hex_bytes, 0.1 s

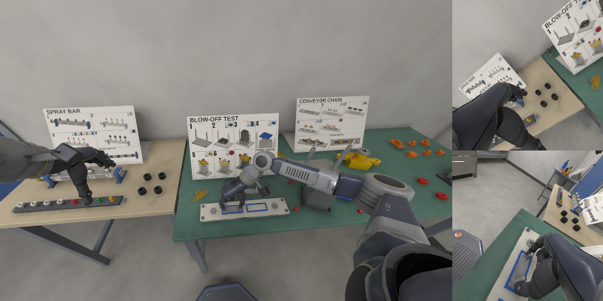R 22 571 294, 2 99 -16, -99 0 -11, 36, tips 15 11 124, 15 79 125, 6 45 62, -10 42 56, -22 42 51. L -335 329 243, 0 100 0, 11 0 -99, 96, tips 15 12 123, 21 -106 124, 4 -106 125, -13 -107 122, -28 -104 102. Base. Camera 607, 0 67 74, 100 0 0

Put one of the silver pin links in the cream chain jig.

800800800800800800A188007CD8007FF82F801800800800800800800800800800800800800800800800000800800800800800800800800800800800800800800800800800800
